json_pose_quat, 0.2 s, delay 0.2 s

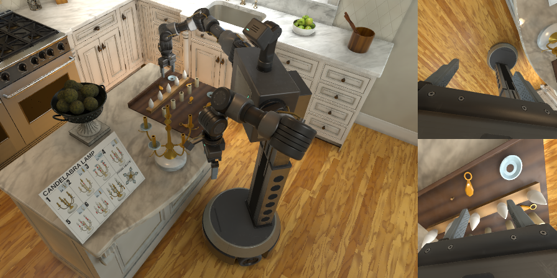R 396 -676 125, 0 1 -100, -82 -57 0, 77. L 360 360 441, 0 0 -100, 0 -100 0, 110. Base. Camera 554 1068 1341, -17 -67 -73, -98 21 4
{"right": {"position": [0.396, -0.676, 0.125], "rotation": [0.003, -0.885, 0.465, 0.003], "gripper": 0.077}, "left": {"position": [0.360, 0.360, 0.441], "rotation": [0.000, -1.000, 0.000, 0.000], "gripper": 0.110}, "base": [0.000, 0.000, 0.000]}

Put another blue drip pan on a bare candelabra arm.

{"right": {"position": [0.368, -0.749, 0.080], "rotation": [0.001, -0.885, 0.466, 0.001]}}
